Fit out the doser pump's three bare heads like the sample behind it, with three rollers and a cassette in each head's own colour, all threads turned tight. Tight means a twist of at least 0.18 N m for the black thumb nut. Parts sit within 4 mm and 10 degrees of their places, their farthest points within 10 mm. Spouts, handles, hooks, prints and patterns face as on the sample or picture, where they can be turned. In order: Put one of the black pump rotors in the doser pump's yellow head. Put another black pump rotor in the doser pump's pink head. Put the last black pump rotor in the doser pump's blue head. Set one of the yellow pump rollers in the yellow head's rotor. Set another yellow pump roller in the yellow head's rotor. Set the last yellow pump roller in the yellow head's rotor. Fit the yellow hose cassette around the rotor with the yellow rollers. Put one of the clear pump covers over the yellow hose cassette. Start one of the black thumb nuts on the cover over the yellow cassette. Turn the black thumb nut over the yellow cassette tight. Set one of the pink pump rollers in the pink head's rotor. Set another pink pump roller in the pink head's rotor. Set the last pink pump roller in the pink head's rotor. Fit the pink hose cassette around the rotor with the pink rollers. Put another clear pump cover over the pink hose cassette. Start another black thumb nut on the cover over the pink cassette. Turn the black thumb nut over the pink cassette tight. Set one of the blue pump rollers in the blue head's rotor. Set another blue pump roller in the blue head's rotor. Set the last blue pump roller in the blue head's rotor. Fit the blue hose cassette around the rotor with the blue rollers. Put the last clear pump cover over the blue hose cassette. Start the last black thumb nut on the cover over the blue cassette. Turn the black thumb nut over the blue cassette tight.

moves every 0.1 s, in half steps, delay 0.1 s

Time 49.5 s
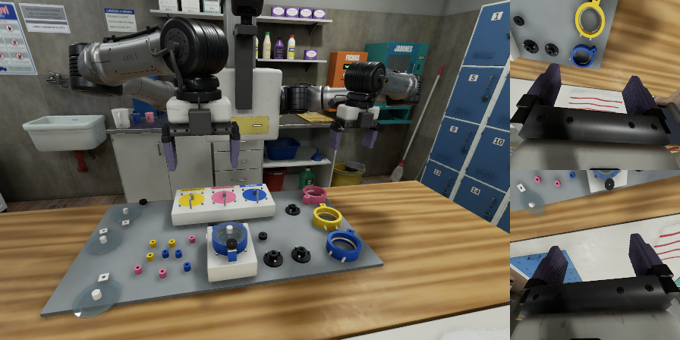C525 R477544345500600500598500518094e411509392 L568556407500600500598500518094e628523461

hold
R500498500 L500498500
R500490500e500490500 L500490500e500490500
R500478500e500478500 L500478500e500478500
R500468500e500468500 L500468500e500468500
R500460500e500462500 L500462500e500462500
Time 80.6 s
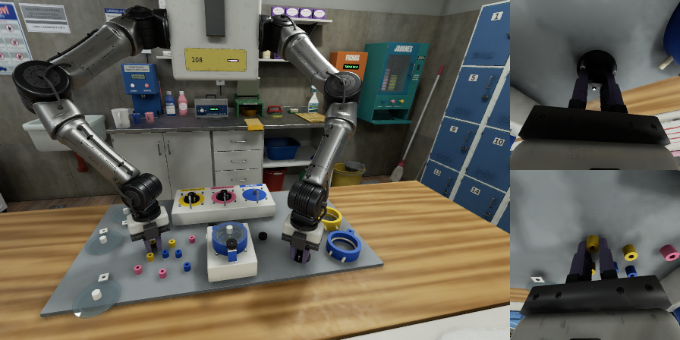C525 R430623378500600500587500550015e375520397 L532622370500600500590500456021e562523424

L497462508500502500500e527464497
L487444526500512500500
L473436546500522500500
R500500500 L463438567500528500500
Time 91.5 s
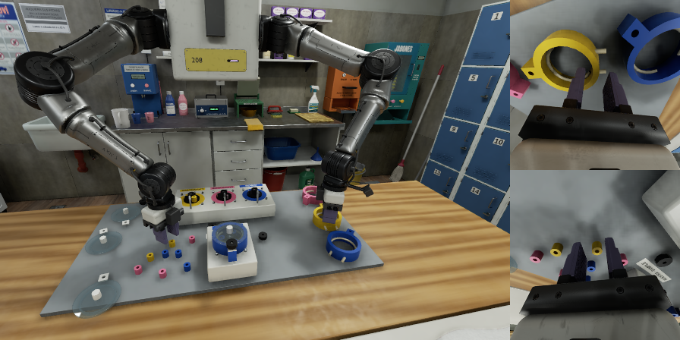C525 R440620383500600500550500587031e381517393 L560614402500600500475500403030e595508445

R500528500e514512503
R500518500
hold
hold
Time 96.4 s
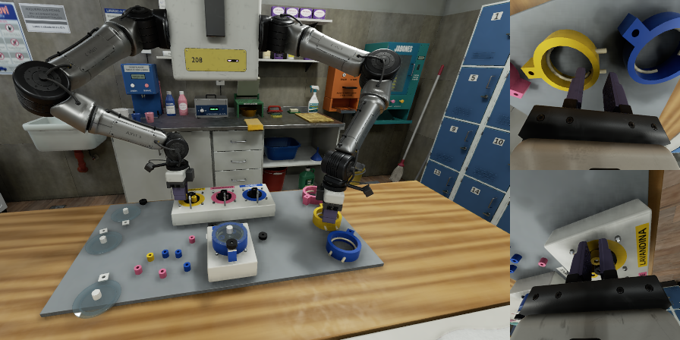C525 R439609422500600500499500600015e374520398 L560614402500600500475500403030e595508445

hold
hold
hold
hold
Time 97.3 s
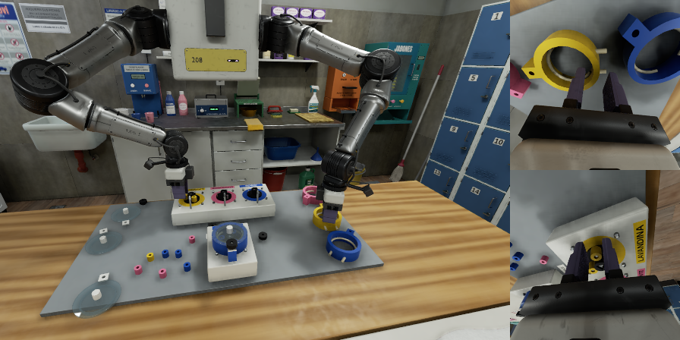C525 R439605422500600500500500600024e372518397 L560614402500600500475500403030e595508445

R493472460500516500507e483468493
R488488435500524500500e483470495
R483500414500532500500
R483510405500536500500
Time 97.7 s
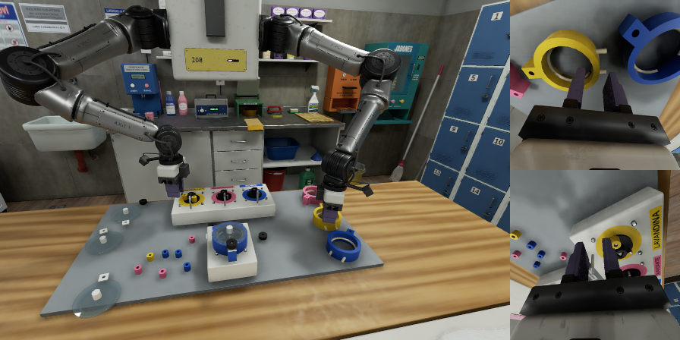C525 R436601407500600500519500598027e368512396 L560614402500600500475500403030e595508445

R483516405500536500500
R483522405500536500500
R483526405500536500500e504500499
R481530405500538500500e513504496
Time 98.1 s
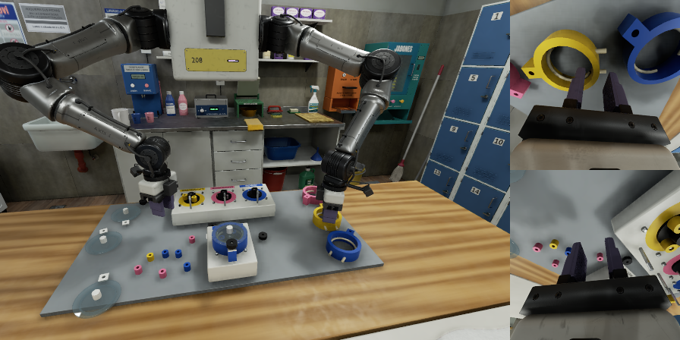C525 R433606388500600500544500590031e367511397 L560614402500600500475500403030e595508445

R483536405498536500500
R484542412498534500500
R488544433498526500500
R493542460500514500500
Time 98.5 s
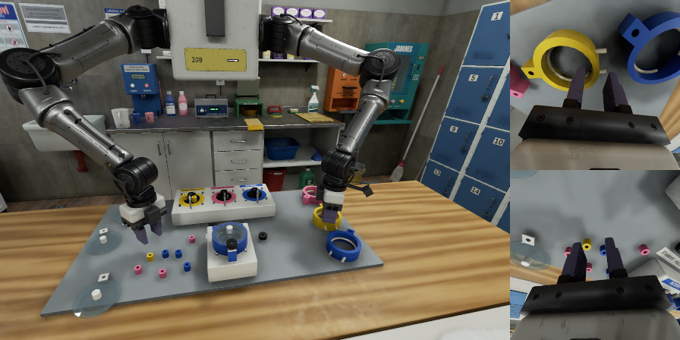C525 R430614372500600500562500579031e371515397 L560614402500600500475500403030e595508445

R497530483500506500500
R498516498
R500504500
hold
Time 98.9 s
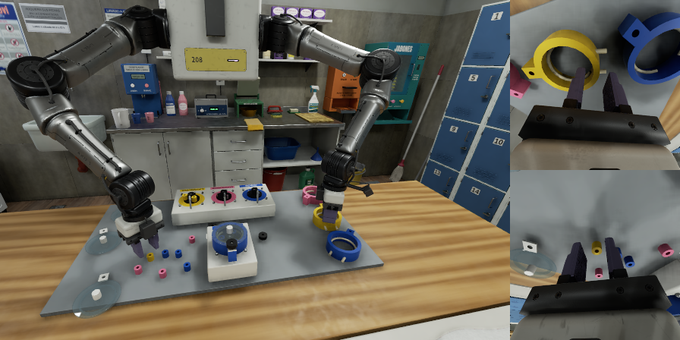C525 R429618370500600500564500577031e374518397 L560614402500600500475500403030e595508445

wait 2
R500508500 L500510500
R500518500 L500518502500502500500
R500526500 L498524502
R500528502 L500524502
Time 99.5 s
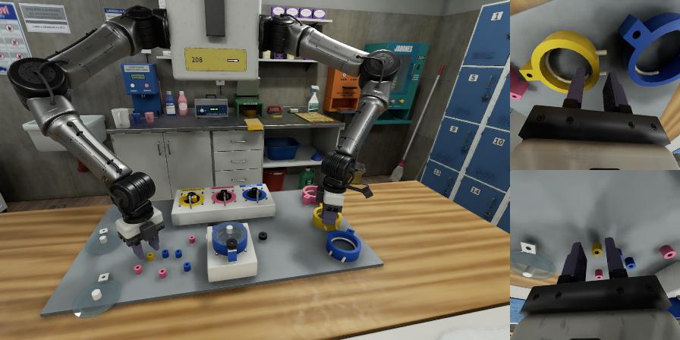C525 R429621370500600500564500577031e375520397 L560617402500600500474500403030e594510445

R500518500 L498516500
hold
hold
R500500500500500500469 L502500500500500500470
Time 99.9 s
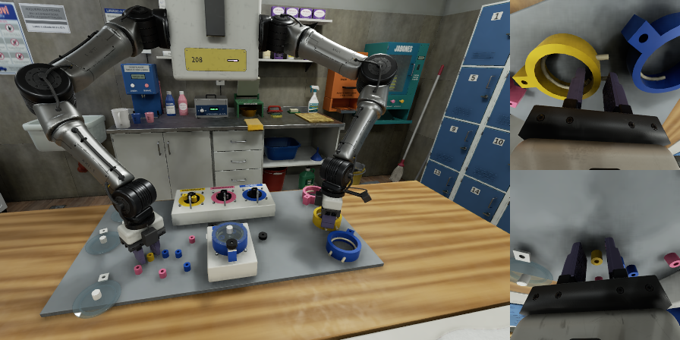C525 R429623370500600500564500577031e376522398 L559619402500600500474500403030e593511444

hold
hold
hold
hold
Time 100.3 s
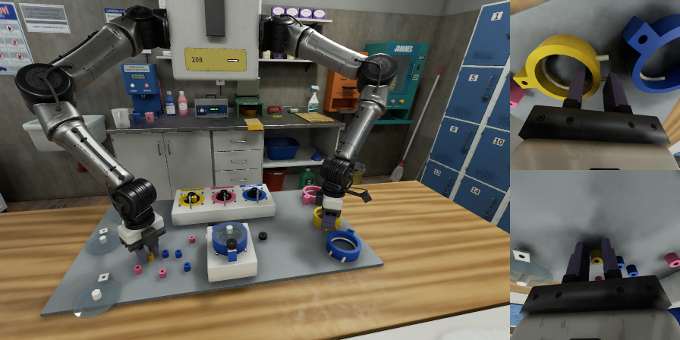C525 R429623370500600500564500577016e376522398 L560619402500600500474500403018e593511445

hold
hold
hold
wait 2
R500480500
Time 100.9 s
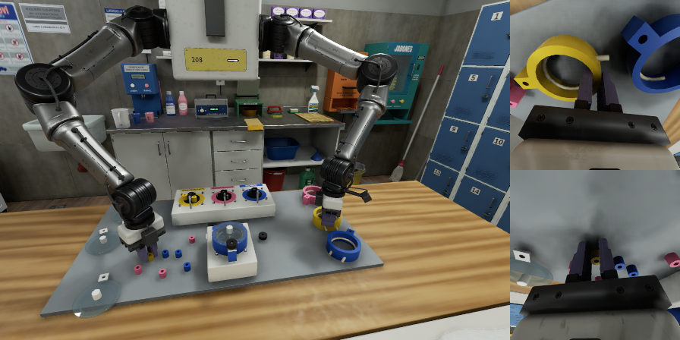C525 R429623370500600500564500577015e376522398 L560619402500600500474500403012e593511445

R501460504500502500500e483470491
R505444517500508500500
R512442537500516500500 L498500500
R521442561500526500500
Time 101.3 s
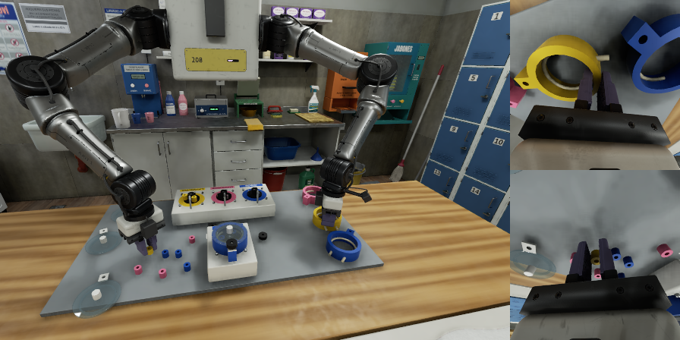C525 R430615373500600500567500575015e371516397 L560619402500600500474500403012e593511445

R526444578500534500500
R527448584500538500500
R527454586502538500500e487498506
R527460586502538500500
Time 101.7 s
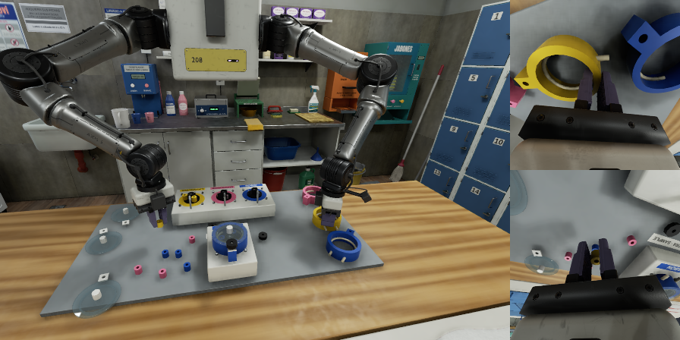C525 R436602391500600499584500554015e366514398 L560619402500600500474500403012e593511445

R529462585502538500500
R529466585500540500500
R529470585500538500500
R529478587500538500500
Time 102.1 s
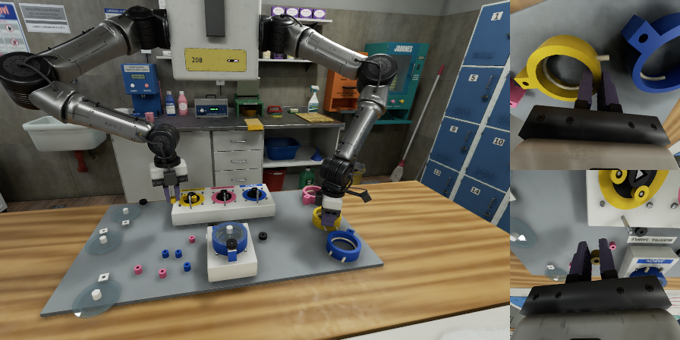C525 R442595408500600499596501529015e367518400 L560619402500600500474500403012e593511445

R527484584500538500500e521536510
R526494582500538498500e524542513
R526506578502536498500e527550517
R521526565502530500500e526554523
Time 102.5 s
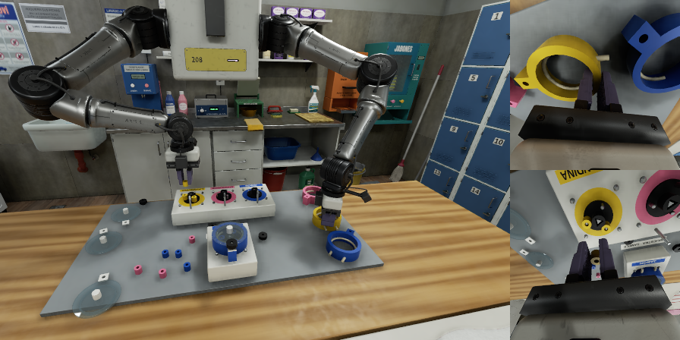C525 R447593423500600499600500505015e371527403 L560619402500600500474500403012e593511445

R516542548500520500500e522548524
R508546524500510500500
R502536509500504500500
R500520500
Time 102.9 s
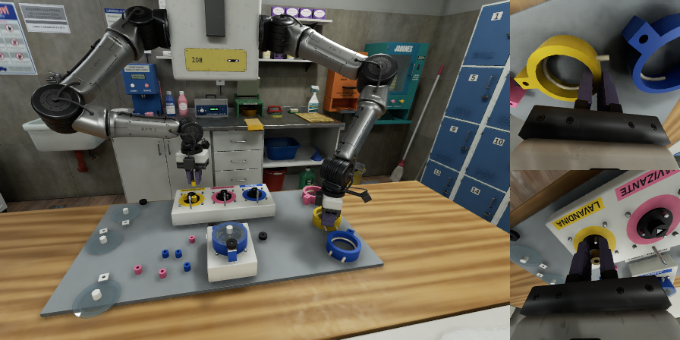C525 R450601432500600500600500492015e374535407 L560619402500600500474500403012e593511445

hold
R500500500
hold
hold
R498504500
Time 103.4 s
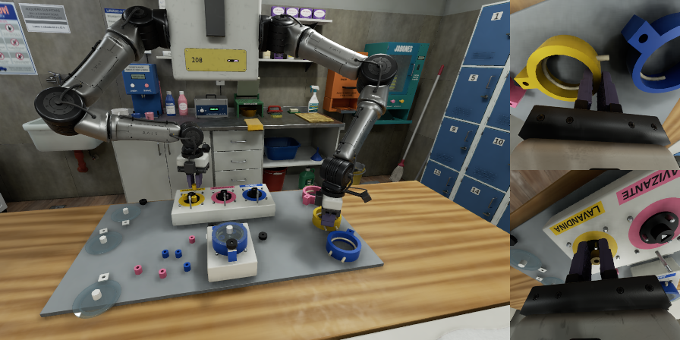C525 R449602432500600500600500492015e374535407 L560619402500600500474500403012e593511445

R498506498
R498510500
R500514500
R500518500
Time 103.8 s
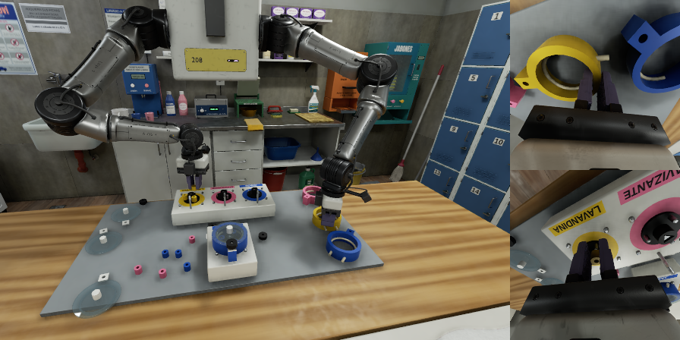C525 R449605431500600500600500492015e374536408 L560619402500600500474500403012e593511445

R500518500
R500520500
R500520500
R500514500
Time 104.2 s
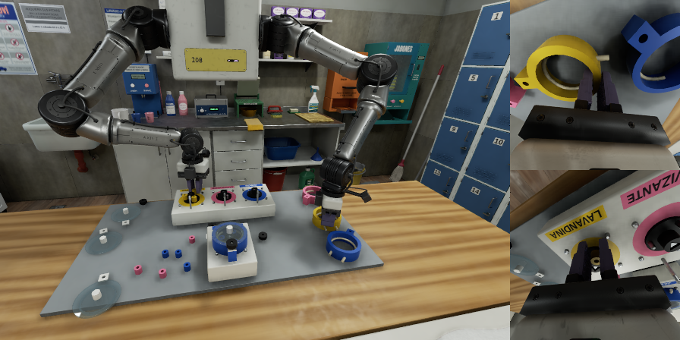C525 R449609431500600500600500492015e375538409 L560619402500600500474500403012e593511445

hold
hold
R500500500500500500510
R500500500500500500509
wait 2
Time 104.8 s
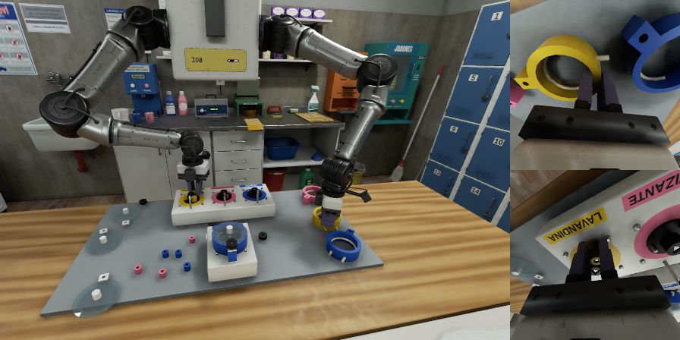C525 R449609431500600500600500492020e375538409 L560619402500600500474500403012e593511445

hold
hold
R500498500 L500496500
R500480500e499488492 L498478500500498500500
R498462498e494480487 L494456501500494500500
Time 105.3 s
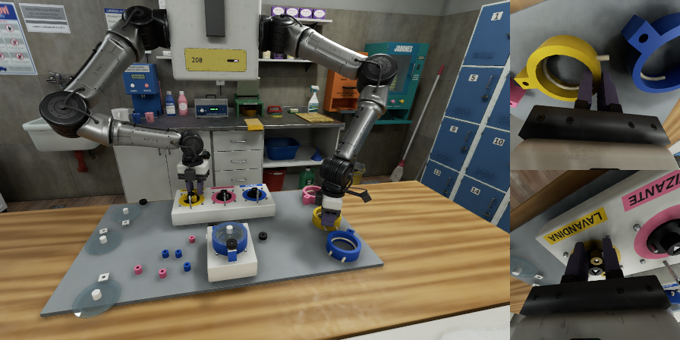C525 R449608432500600500600500492024e375537409 L559617403500600500474500403012e594510445

R485454491e480474488 L479436502500482500500
R466458484500500500526e461468493 L464430510500470500500
R438466472e435454500 L455438514500462500500
R416472460e415442511 L453452514502460500500
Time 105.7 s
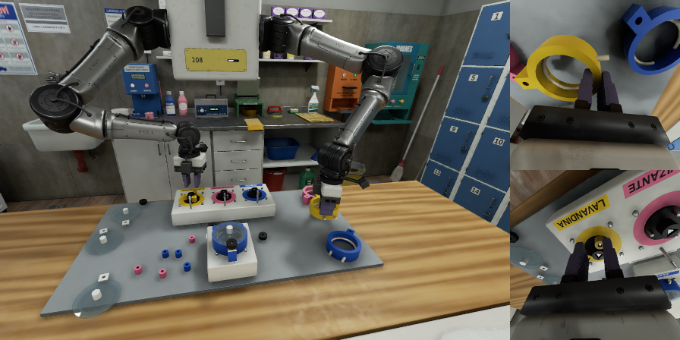C525 R445600429500600499600500492024e367530407 L554605404500600499489499401012e598504447

R403478452e405434521 L451462511502460500500
R399484451e405434529 L451466511500460500500
R401488451e412434535 L453472514500460500500
R401488453e419436540 L453474514500460500500
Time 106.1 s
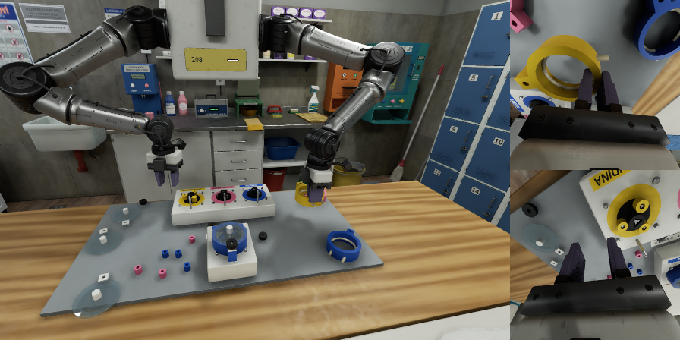C525 R422595418500600500600500492049e348516413 L544597407500600500522500402012e598503446

R401490451e425438545 L453476514500460500500
R399492451e432442549 L453478512500460500500
R401494451 L453480514502460500500
R407494454 L453480512500460502500
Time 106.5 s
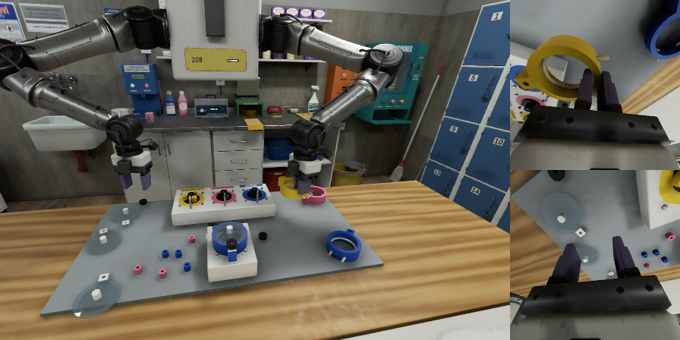C525 R402593408500600500600500492050e333504423 L534592409500600500549500413012e596505444

R425496464 L453482512500460500500
R449500477 L455484514500460500500
R476500487 L453484512500460500500
L455484512500462500500
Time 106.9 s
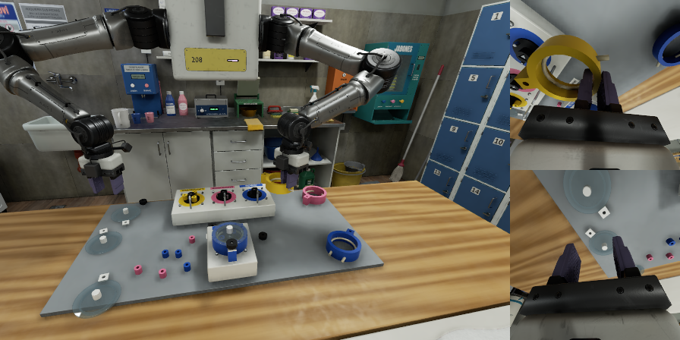C525 R390593403500600500600500492050e328500428 L524588412500600500572500430012e592509442

L453486512500462500500e479516482
L453486514502460502500e479514482
L453488514502460502500
L453488514500460500500
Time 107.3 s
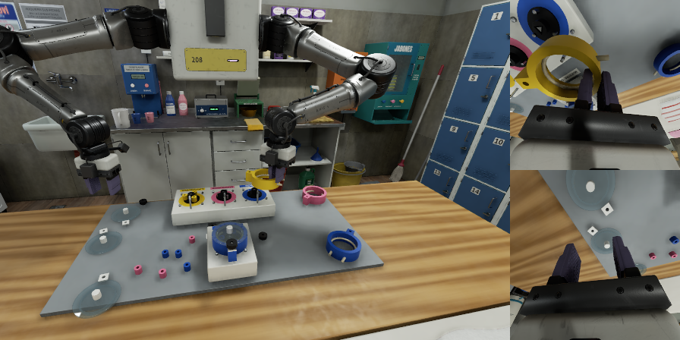C525 R390593403500600500600500492050e328500428 L515586414500600500587500450012e588512438

L453490514500460500500
L453488512500460500500
L455490512500460500500
L453490512500460500500
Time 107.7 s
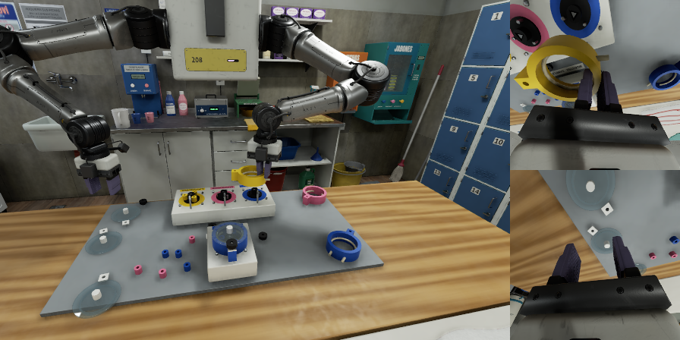C525 R390593403500600500600500492050e328500428 L506583417500600500597500477012e582518435

L453492514500460500500
L453492514500460500500
L453492512500460500500e464524485
L453492512500460500500e462522485
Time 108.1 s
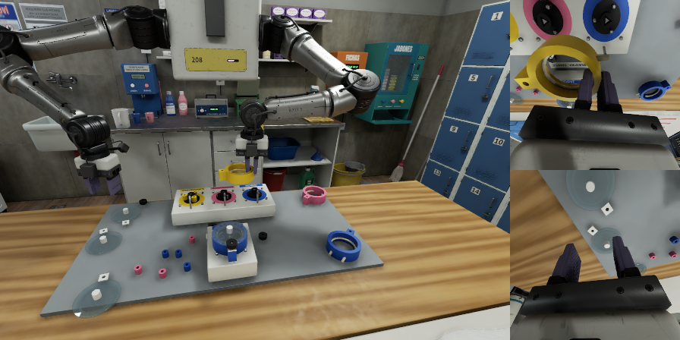C525 R390593403500600500600500492050e328500428 L495581420500600500600500509012e575523433

L453494512500460500500
L453494514500460500500
L453496514500460500500
L453496512500460502500
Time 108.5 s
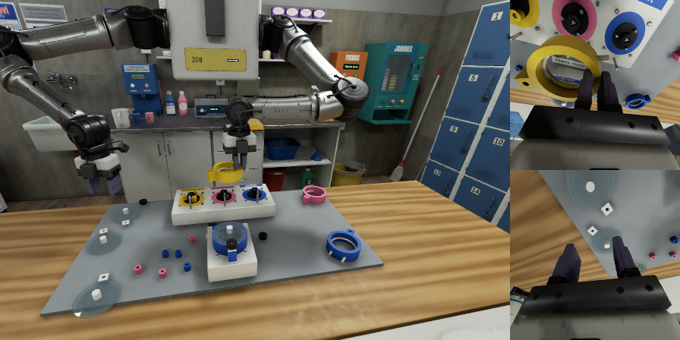C525 R390593403500600500600500492050e328500428 L485580423500600500593500537012e566530431

L455496512500460502500
L455496512500460500500
L453498514500462500500e452528495
L453500514500462500500e452528497
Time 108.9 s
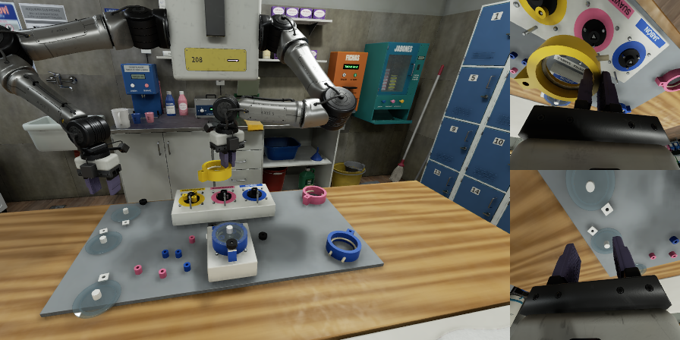C525 R390593403500600500600500492050e328500428 L477579425500600500580500560012e557536431

L453500512500460500500e453528502
L453502512500460500500
L453502514500460500500
L453504514498460500500
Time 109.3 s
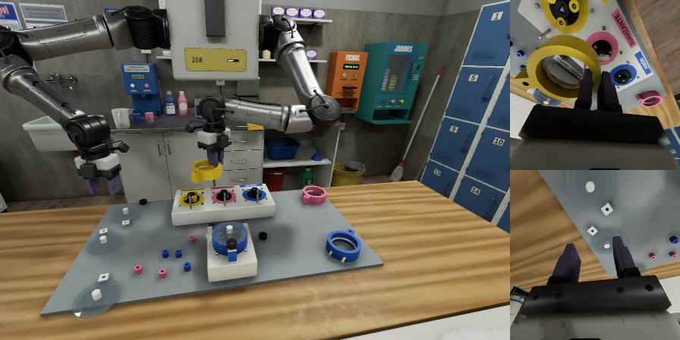C525 R390593403500600500600500492050e328500428 L467580428500600500560500580012e547542432

L453506514498460500500
L453510512500462500500
L455514512500462500500
L455518512500460502500e454526518
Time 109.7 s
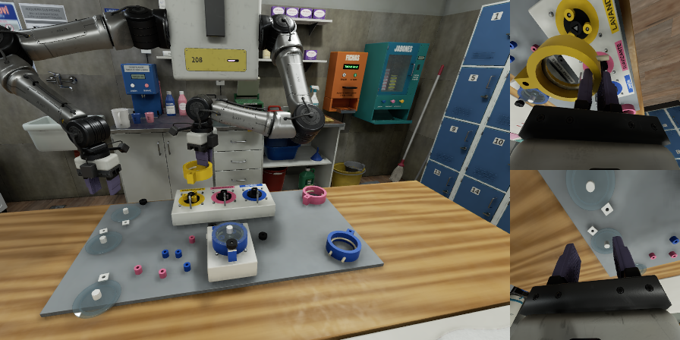C525 R390593403500600500600500492050e328500428 L456582431500600500532500595012e536549435

L457528512500462502500e457526523
L461536511500468500500e462532532
L476540508500480500500
L489536504498490500500
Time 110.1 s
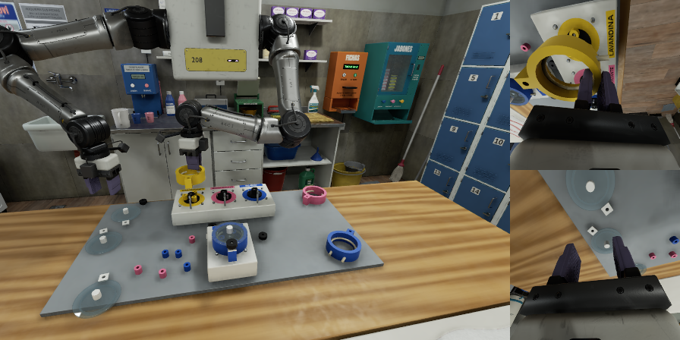C525 R390593403500600500600500492050e328500428 L448589433500600500510500600012e529555441

L498522500
hold
hold
hold
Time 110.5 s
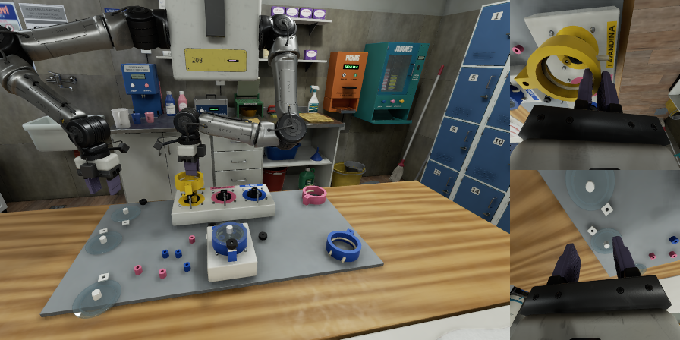C525 R390593403500600500600500492050e328500428 L448591433500600500508500600012e528556442

hold
hold
hold
L502500498
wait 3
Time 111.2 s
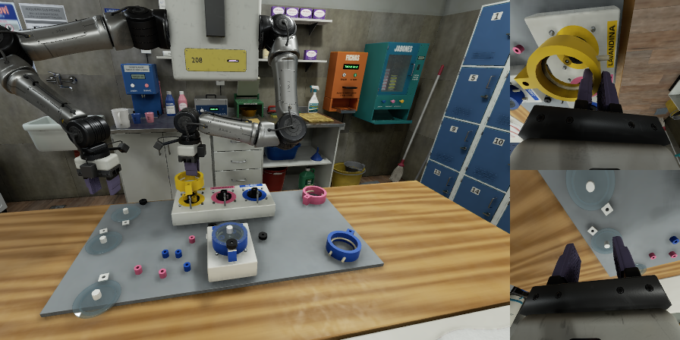C525 R390593403500600500600500492050e328500428 L448591433500600500508500600012e529556442

L500504502
L502510502500502500500
L502512502
L502514500
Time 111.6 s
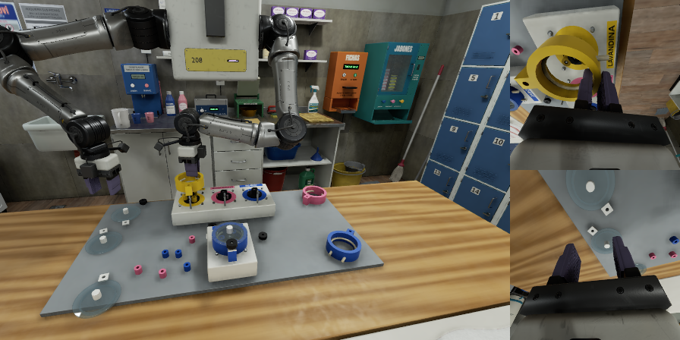C525 R390593403500600500600500492050e328500428 L448593433500600500509500600012e529556442

L500514500
L500516500
L500518500
L500518500e499508514
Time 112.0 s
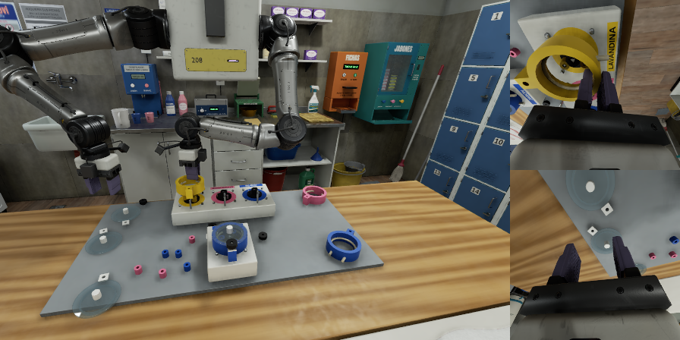C525 R390593403500600500600500492050e328500428 L448597433500600500509500600012e529557443

L500512500e499508514
hold
hold
hold
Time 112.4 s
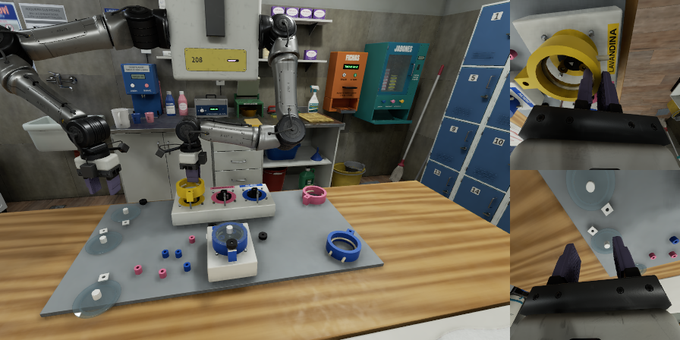C525 R390593403500600500600500492050e328500428 L448598433500600500509500600012e529558445

L500508500e498506510
L500518500e497512518
L500526500e496516524
L500526500e496514524
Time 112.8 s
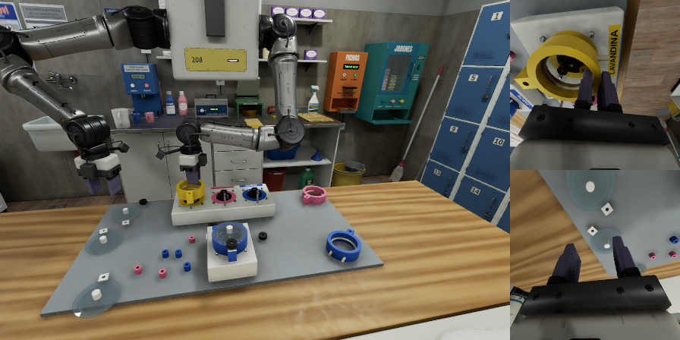C525 R390593403500600500600500492050e328500428 L448602433500600500509500600012e529560448

L500520500e496512522
L500516500e496512520
L500514500e496512520
L500514502e494512519
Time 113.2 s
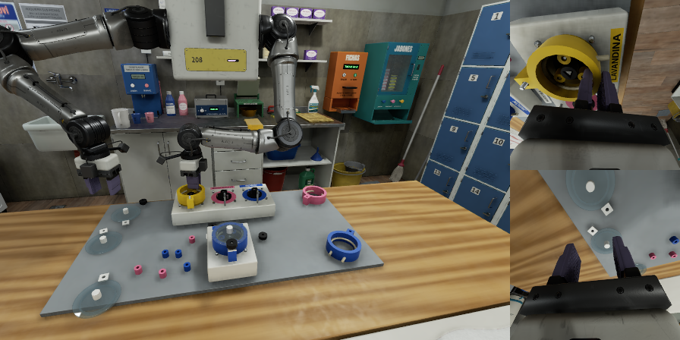C525 R390593403500600500600500492050e328500428 L448605433500600500509500600012e528562453

L500508500e496506511
hold
hold
L500502500500500500510
hold
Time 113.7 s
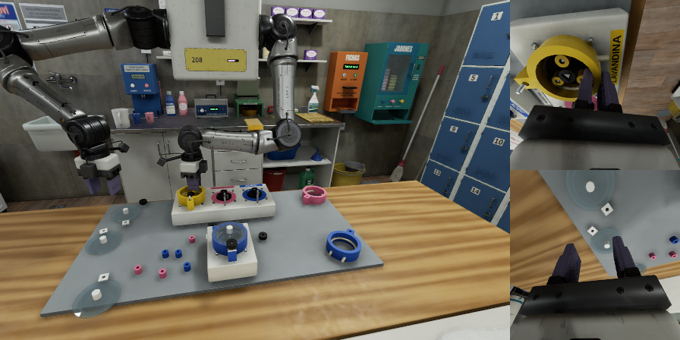C525 R390593403500600500600500492050e328500428 L448606433500600500509500600012e527563454

hold
hold
hold
hold
L502490500
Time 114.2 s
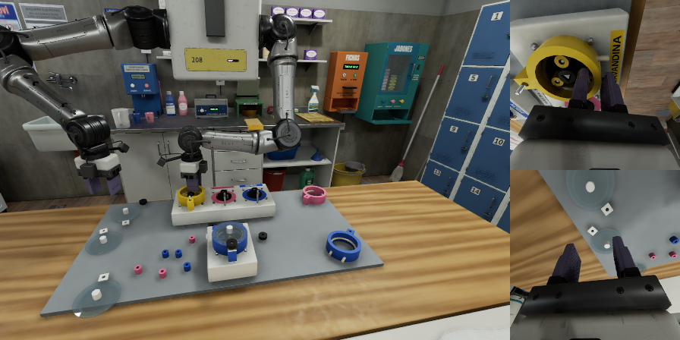C525 R390593403500600500600500492050e328500428 L448606433500600500509500600022e527563454

L504474501500502500500
R500504502500504500500 L520464502500508500500
R501508506500510500500 L546466504500516500500
R502516513500518500480 L574476509500524500507
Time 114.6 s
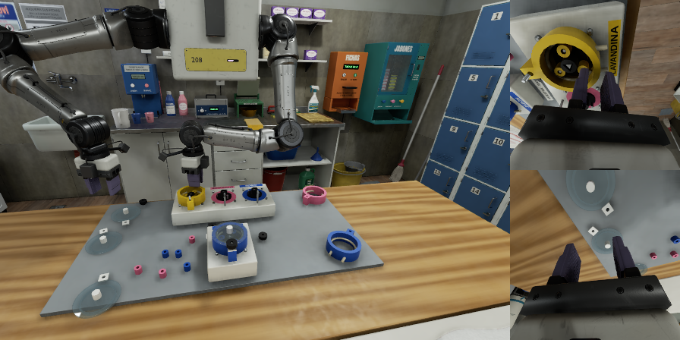C525 R390594403500600500599500489050e328500428 L452600434500600500515500599022e532562453

R503524517500526500500 L595486513500532500500e598478496
R502530521500532500500 L607492516500536500500e610470498
R502532521500536500500 L611496514502538498500e613464504
R502532523500536500500 L611500516502538498500e609460514
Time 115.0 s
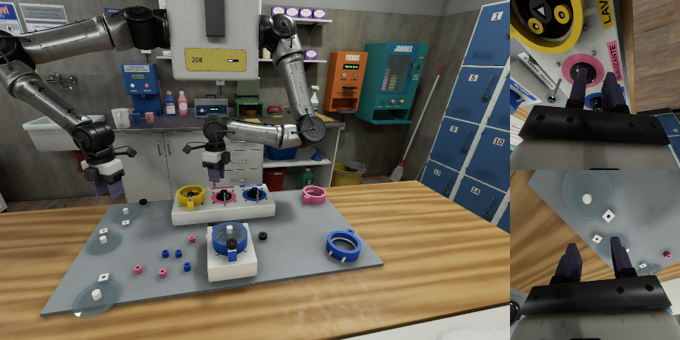C525 R390599407500600500595500468036e329504429 L474598436500600500539500592029e554557453

R500532522500536500500 L609504516500538500500e609454518
R500534522500536498500 L609506514500538500500e606450523
R502534525500536498500 L609508514500538500500e601444529
R502536523500534500500 L609508516500536500500e597440536
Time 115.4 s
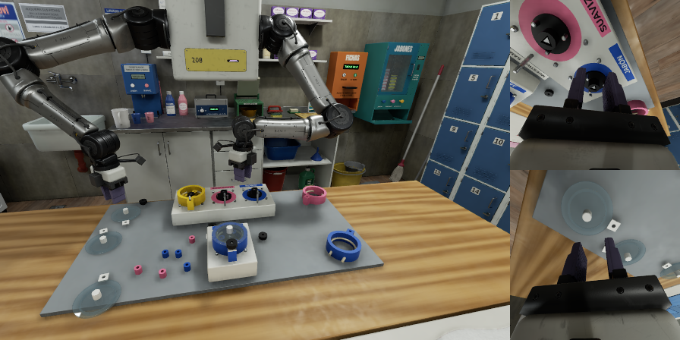C525 R391606412500600500583500444030e330508430 L496599439500600500563500578029e576546458

R502538521500534500500 L609510516500536500500e590436539
R501536516500528500500 L609510514502536498500e583434544
R500534512500518500500 L609510514500538498500e577430547
R501526506500510500500 L609512516500538500500e570430551
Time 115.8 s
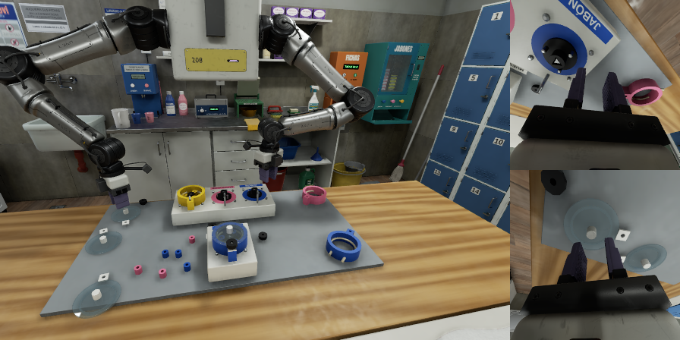C525 R391615416500600500570500429030e332513430 L522601443500600500583500556029e594532467

R499514504 L609514516500538500500e562430552
L607516516500536500500
R498500500 L607516514500536500500
L607518514500538500500
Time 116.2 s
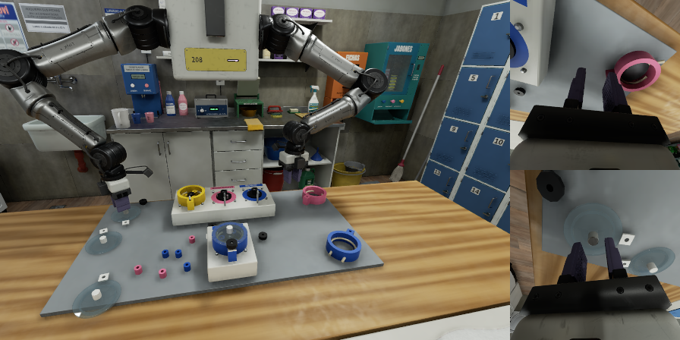C525 R391616416500600500569500428030e332514430 L541604446500600500594500535029e606518479

L609520516500538500500
L605524515500536500500
L599528514500534498500
L579530510500528498500
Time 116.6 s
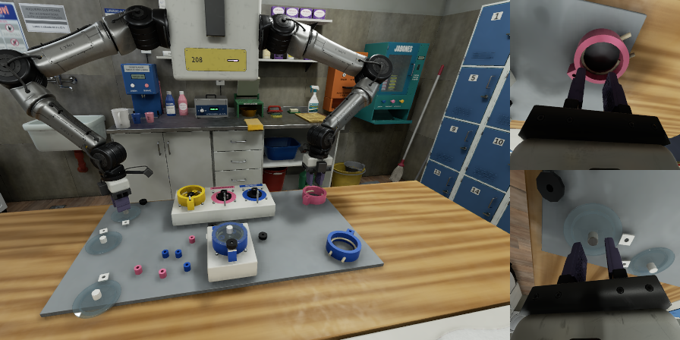C525 R391616416500600500569500428030e332514430 L566610449500600500600500507029e611508488

L548532505500518500500
L522526502500508500500
hold
hold
